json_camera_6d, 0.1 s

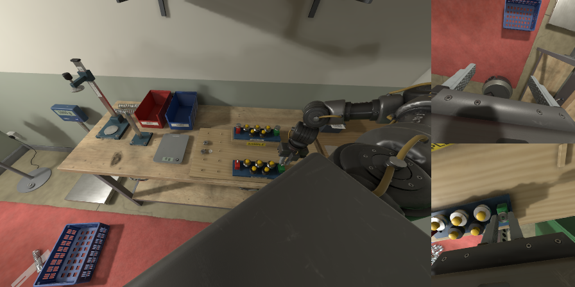R 337 91 706, 1 63 78, 100 7 -6, 21. L -862 408 303, -1 62 78, 9 -78 62, 110. Base. Head -32 52. Camera 701, -1 -63 -78
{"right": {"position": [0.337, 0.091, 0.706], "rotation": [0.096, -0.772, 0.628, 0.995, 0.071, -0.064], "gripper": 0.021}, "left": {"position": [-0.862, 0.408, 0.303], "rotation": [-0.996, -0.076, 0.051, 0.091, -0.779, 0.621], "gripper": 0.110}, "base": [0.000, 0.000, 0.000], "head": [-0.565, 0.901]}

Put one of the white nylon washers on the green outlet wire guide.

{"right": {"position": [0.338, 0.095, 0.710], "rotation": [0.095, -0.773, 0.628, 0.995, 0.071, -0.064], "gripper": 0.011}, "left": {"position": [-0.860, 0.411, 0.304], "rotation": [-0.996, -0.073, 0.055, 0.091, -0.775, 0.626], "gripper": 0.110}, "base": [0.000, 0.000, 0.000], "head": [-0.564, 0.901]}
